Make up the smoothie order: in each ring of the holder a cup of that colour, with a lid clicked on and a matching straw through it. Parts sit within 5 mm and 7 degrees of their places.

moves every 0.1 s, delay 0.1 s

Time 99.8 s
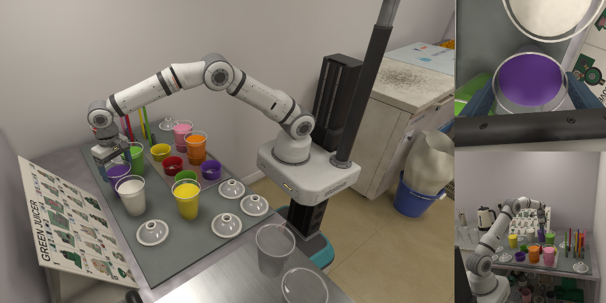C537 R402663438500600501444501417090e488581463

R501475503
R503466506
R510464509
R519473510
R533481511
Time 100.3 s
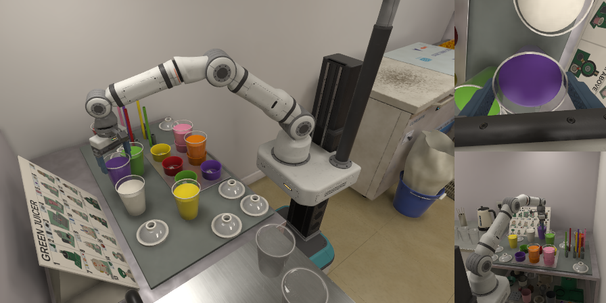C537 R403653440501600501444501417090e491577464

R545487512
R553490512
R555492513
R554494516
R553494518
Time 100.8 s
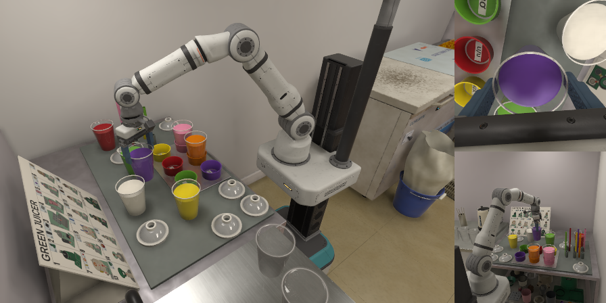C537 R425648445500600501444501417090e509559469

R553495520
R553495520
R553496519
R553496517
R553496516
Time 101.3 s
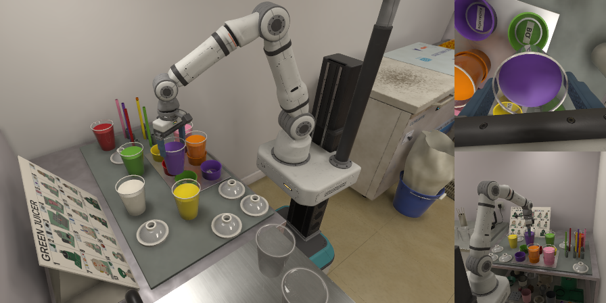C537 R452648454500600501444501417090e531546476

R552496516
R548496515
R541497513
R529497510
R518498506
